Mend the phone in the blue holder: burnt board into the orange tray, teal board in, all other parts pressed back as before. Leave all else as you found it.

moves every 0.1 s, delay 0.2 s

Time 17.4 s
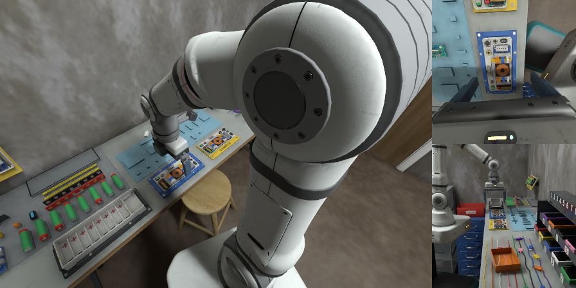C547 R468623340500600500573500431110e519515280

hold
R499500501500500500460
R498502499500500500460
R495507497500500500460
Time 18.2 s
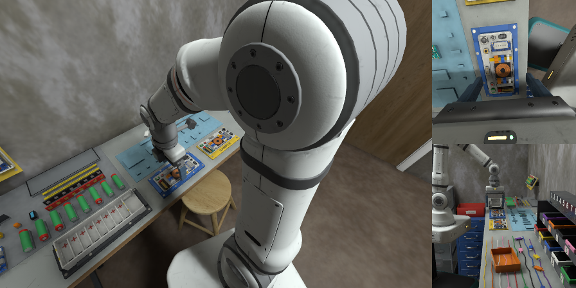C547 R466628339500600500571500430086e516516283

R497511498
R499509499
R500506500
hold
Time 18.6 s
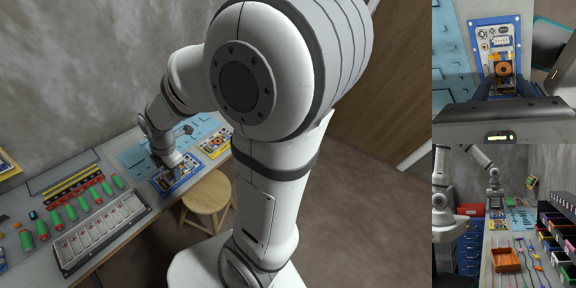C547 R464633338500600500571500430050e513516286

hold
hold
R500502500
R500505500
R500506500
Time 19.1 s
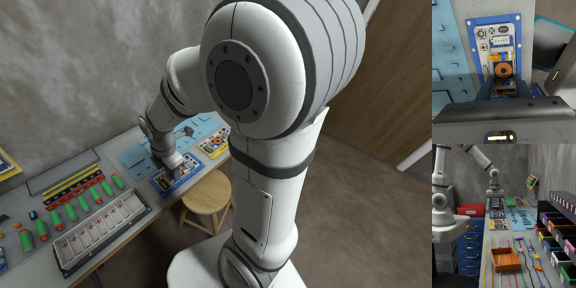C547 R464634338500600500571500430044e513516286

R500505500
hold
hold
R500501500500500500494
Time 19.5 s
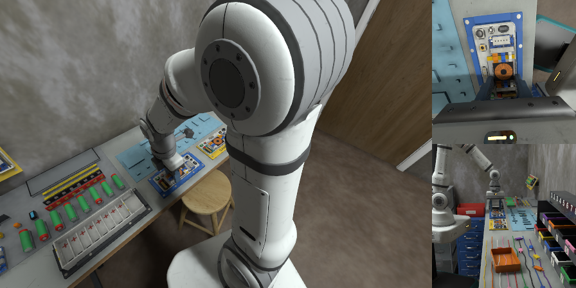C547 R464636338500600500571500430044e512516287

hold
hold
R499501500500500500495
hold
hold
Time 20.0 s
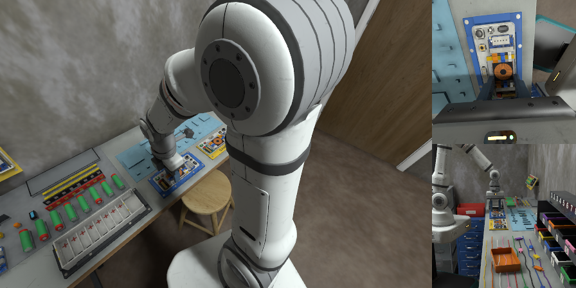C547 R464636338500600500571500430040e511516288

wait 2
R500500500494500505500
R500499500488500511500
R500499500485500514500
R500499501486500514500
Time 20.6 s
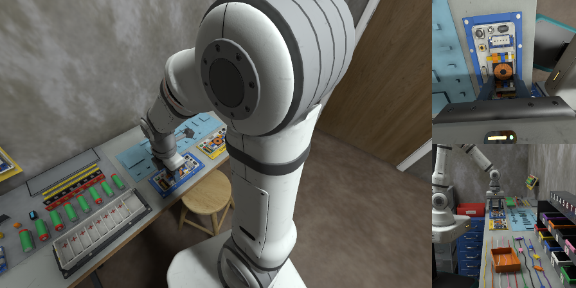C547 R464636338498600497571500430039e512516288

R499499501486500513500
R499499501486500513500
R497498501486500514500
R496497501487501513500
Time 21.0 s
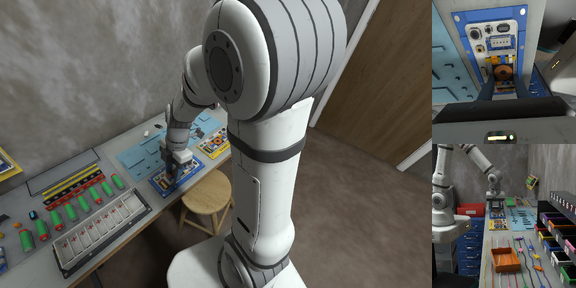C547 R463635338477594476572500430039e512517294

R494497500491501508500
R493496499
R492496498
R491495497
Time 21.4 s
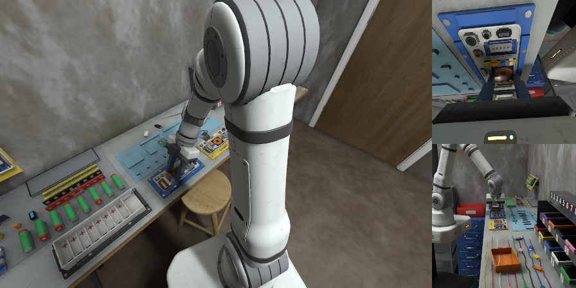C547 R463635337463584460572499431039e511519301

R489494498
R491495501
R495497501
hold
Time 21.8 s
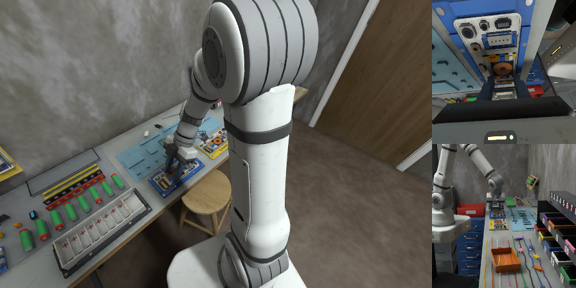C547 R461633337462583460572499430034e511519301

hold
hold
R502499500505500495509
R503498501509500491500
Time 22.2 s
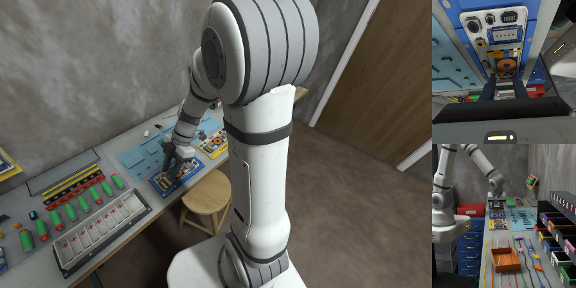C547 R460633337461583460571499430035e511519301

R503499500512500489500
R503501501512500489500
R503501501512500489500
R503501502511500489500
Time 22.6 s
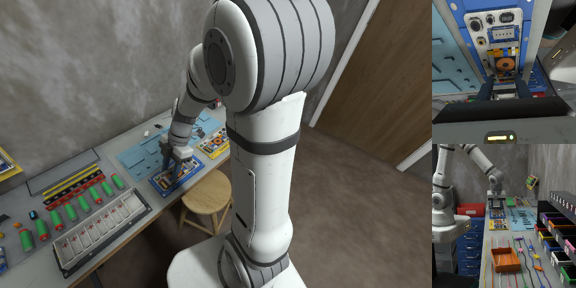C547 R461632337471590469571499430044e512518295

R504501502511500488500
R504502501511500488500
R503503500512499489500
R503503501511499490500
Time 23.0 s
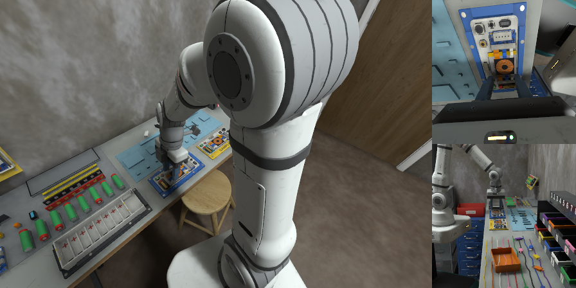C547 R462633338487598485571499430044e513517289

R502502501507500494500
hold
hold
hold
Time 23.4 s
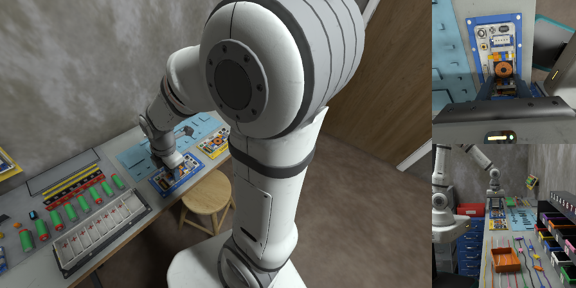C547 R464634338500600500572500430044e513516286

R500503500
R500505500
R500506500
R500505500
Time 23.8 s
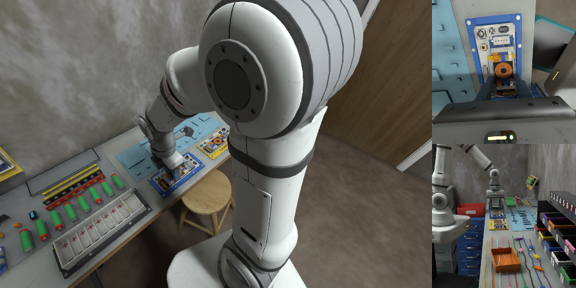C547 R464635338500600500572500430044e512516287

hold
hold
R500502500500500499494
hold
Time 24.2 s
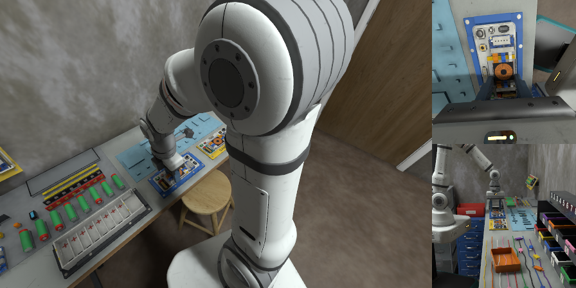C547 R464636338500600500572500430044e511516288

R500502500500500500500
hold
R499502500500500500494
hold
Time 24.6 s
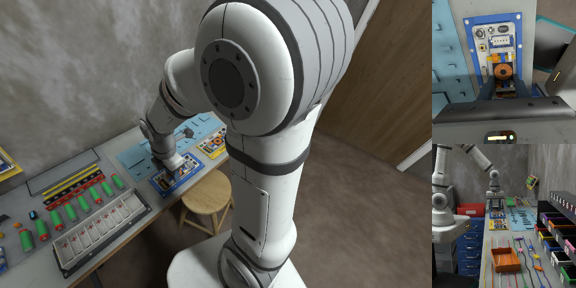C547 R464636338500600500572500430039e511516288

hold
hold
R500500500494500505500
R500499500488500511500
R500499500485500514500
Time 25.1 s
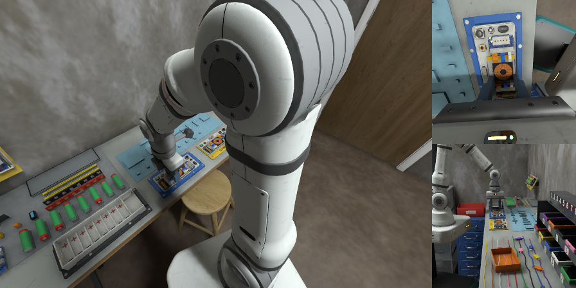C547 R464636338500600499572500430039e511516288

R500499500486500514500
R500499501486500513500
R500499501486500513500
R499499501486500513500
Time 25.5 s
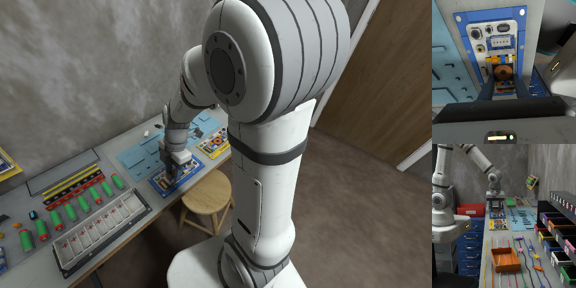C547 R464635338479595478572500430039e512517291

R497499502486500514500
R495498503485500514500
R493497503486501513500
R492497503492501508500
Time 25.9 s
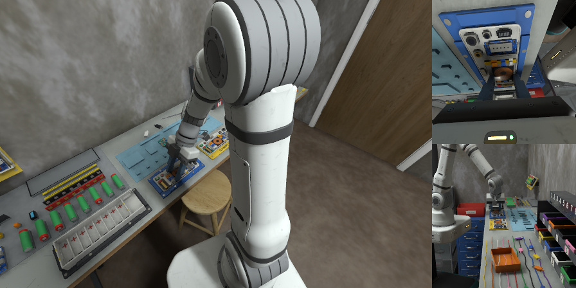C547 R463635338461583459572500431039e511519301

R491496502
R490496501
R495499499
R498498499
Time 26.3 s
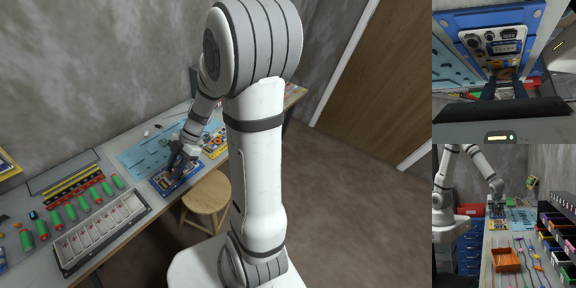C547 R462633338454575451572499431033e511521308

R499498499500500501500
R499499500
hold
R501500500502500498514
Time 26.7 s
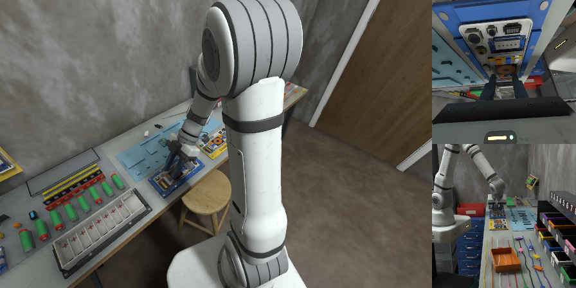C547 R461633338453574451572500431033e510521308

R502500501508500492500
R503499502512500488500
R505499502514500486500
R507500504514500486500
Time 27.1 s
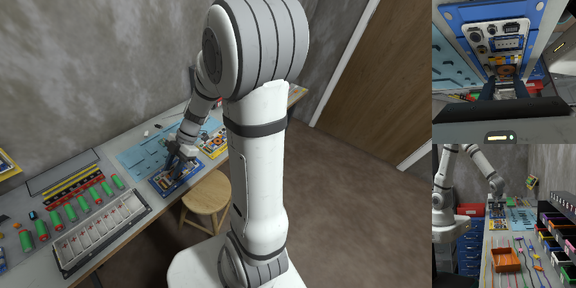C547 R461633338459581457572499431042e511520305

R507500504515500486500
R507500503515501486500
R506500502514501486500
R504501502514500486500
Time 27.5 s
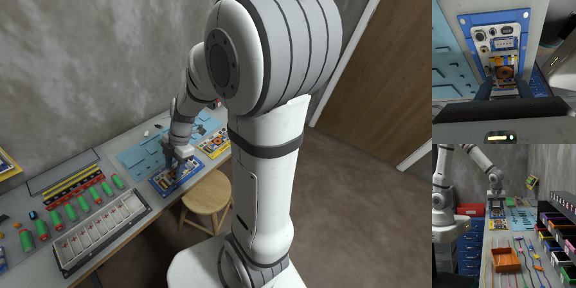C547 R464633340477594476572499430047e512517294

R502502502514500486500
R501503501512500488500
R501504500507500494500
R501505500
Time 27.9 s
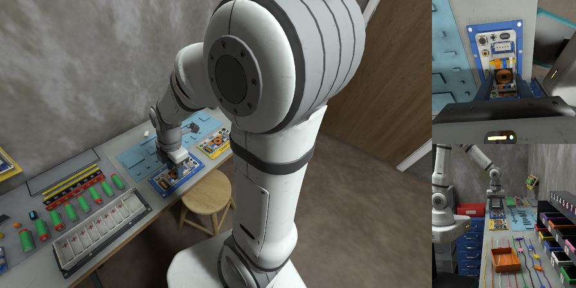C547 R466634340497600496571499430047e513516288

R501505500
R500504500
hold
hold
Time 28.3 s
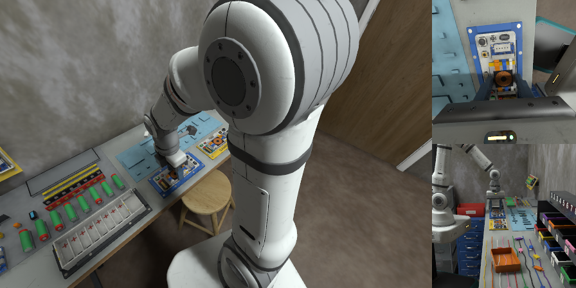C547 R466636340500600500571500430047e512516288

hold
R500500500500500499497
hold
R499500500500500500500
R500499500500500501497
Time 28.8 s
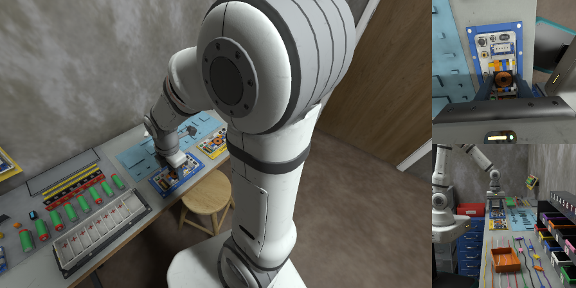C547 R466636340501600500571499430047e512517288

R500499500500500500497
hold
R500500500500500500497
hold
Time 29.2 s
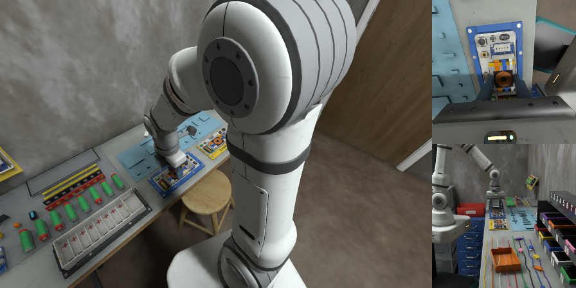C547 R466636340501600500571499430041e512516288

R500500500500500500497
hold
R500500500500500500497
hold
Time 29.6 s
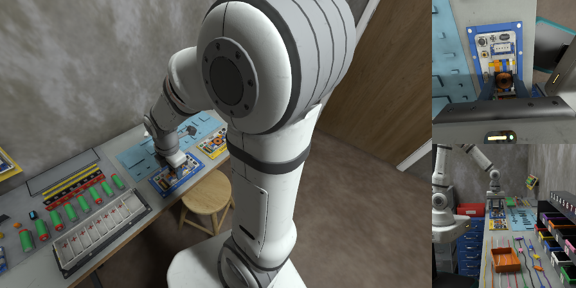C547 R466636340501600500571499430037e512516288

hold
hold
R500494500
R498489500
R491488504
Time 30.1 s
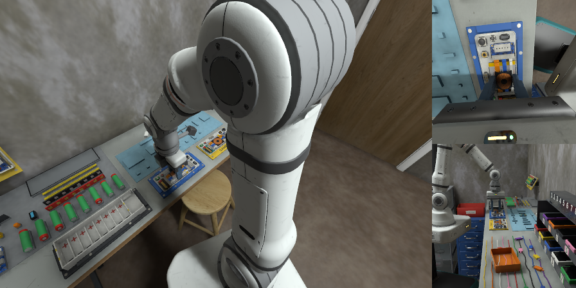C547 R466636340500600500571499430035e512516288

R481491508
R469494514
R460496517
R454499519
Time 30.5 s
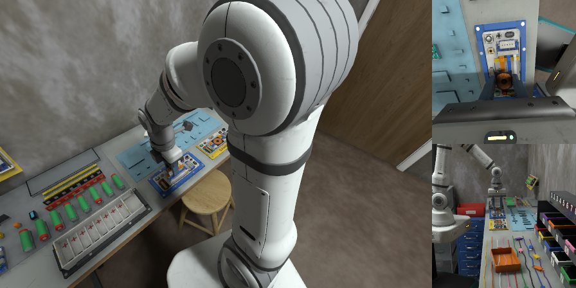C547 R462631342500600500571500430035e511517288

R452500520
R451501520
R453501520
R461503517
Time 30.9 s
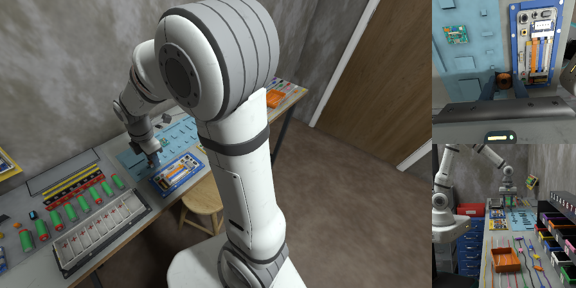C547 R443630350501600500571499430035e499520298

R470506513500499501500
R480509508
R487510505
R494510503
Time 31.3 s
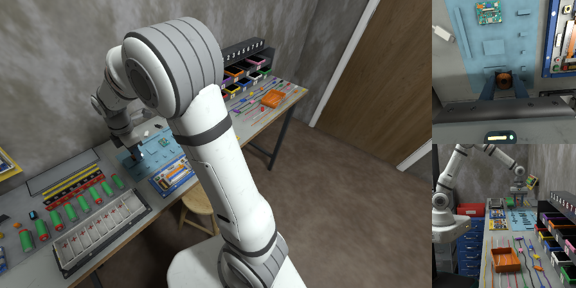C547 R427632357501600499571499430035e487527306

R499510501
R501509500
R501506500
hold
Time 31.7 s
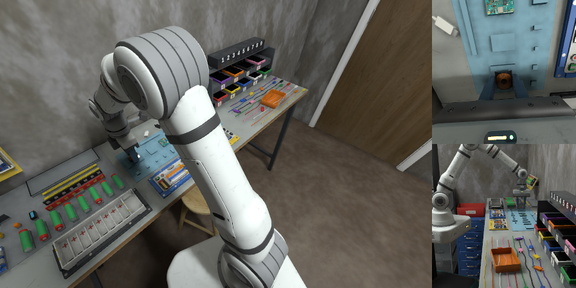C547 R423636358500600499572499430035e483529308

hold
R500502500500500500513
hold
hold
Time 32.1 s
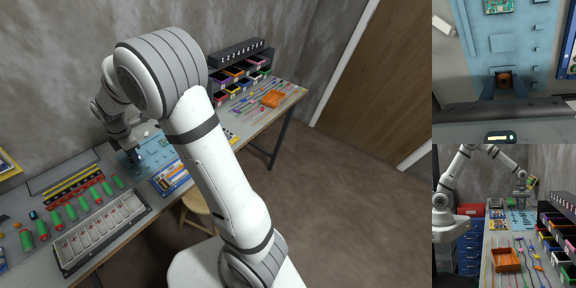C547 R423637359500600500572500430035e483529309

R501502499
hold
hold
R501496499
R502490498
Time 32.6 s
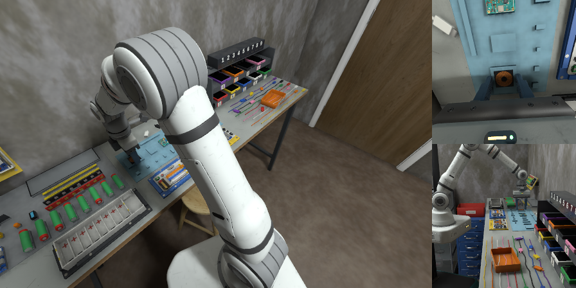C547 R423637359500600500572500430047e483529309

R508485494
R516485488
R527488481
R534492476
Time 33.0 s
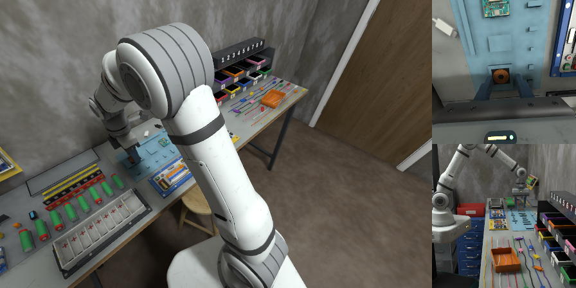C547 R425633357500600500572500430048e485528307

R539496473
R541498471
R541500471
R540500472
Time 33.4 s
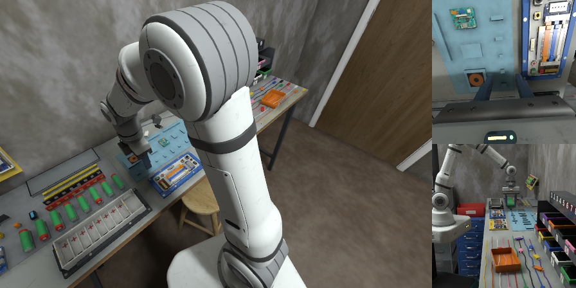C547 R440631347500600500572500430048e497521298

R534502476
R526504481
R517507488
R511508493
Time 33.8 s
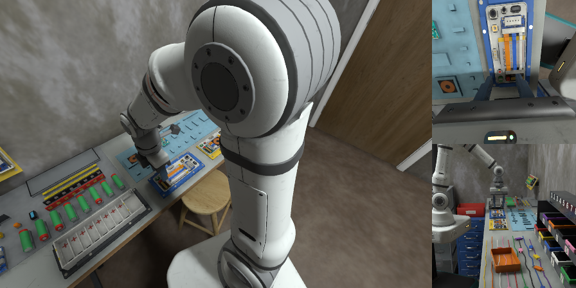C547 R455631336500600500572500430048e509517287

R505508497
R501508499
R500507500
R500505500
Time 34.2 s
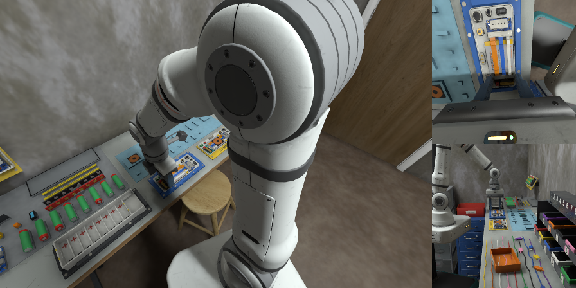C547 R459634333500600500572500430048e512516285

hold
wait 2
R500500500500500500484
hold
hold
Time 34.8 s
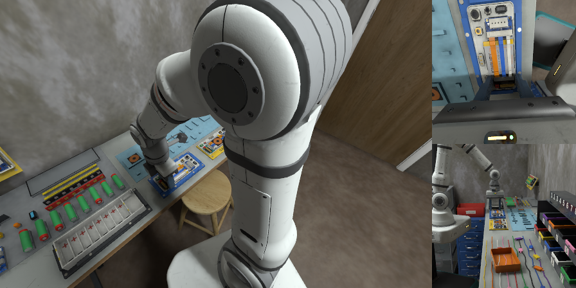C547 R459636333500600500572500430048e511516286

hold
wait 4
R499498500
R499497501
R498495502
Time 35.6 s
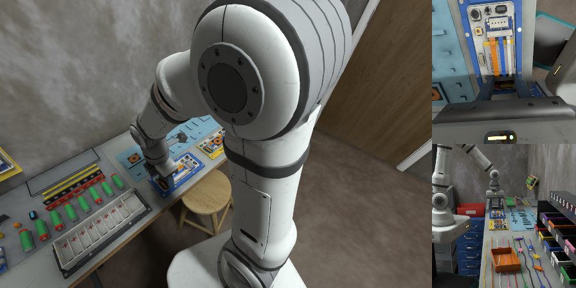C547 R459636333500600500572500430042e511516286

R497496503
R498495502
R499494501
R499493501
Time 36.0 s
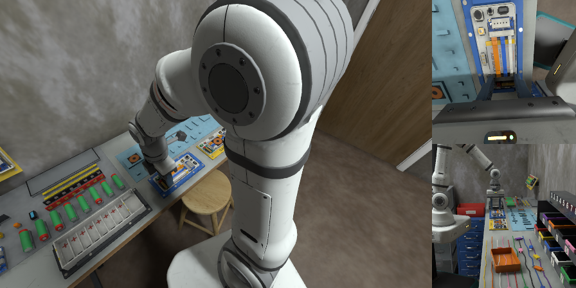C547 R459635334500600500572500430042e511516286

R497493502
R493494508
R488495515
R481497523
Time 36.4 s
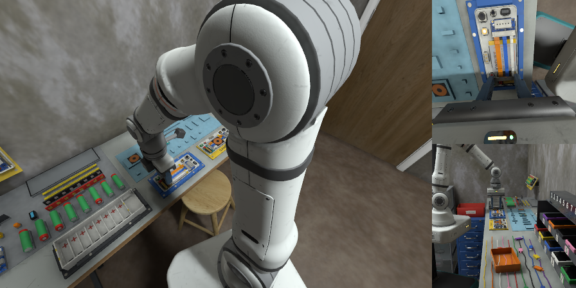C547 R458632334500600500572500430042e512516286

R474498529
R471499533
R470500535
R470501535
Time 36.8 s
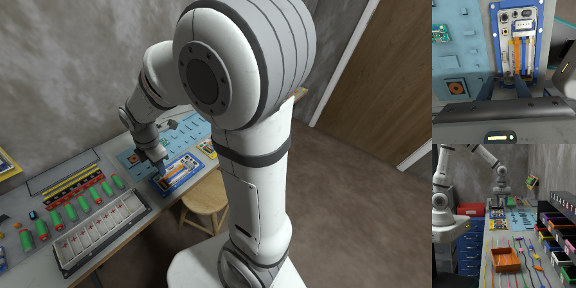C547 R450630343500600499572499430042e505518292

R471502534
R475504529
R480506522
R487508515
